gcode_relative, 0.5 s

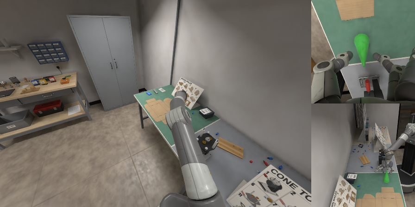R 766 173 151, 3 -4 -100, 58 -81 5, 55, tips 0 -40 175, 30 125 157, 0 38 178, -30 119 162. Base. Camera 23 181 904, 75 22 -62, 28 -96 0

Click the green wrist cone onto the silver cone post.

G91 G1 X-0.3 Y0.2 Z-39.8 A0.0 B0.0 C0.0 S54.9
M100 (ring) 0.0 -3.4 2.8
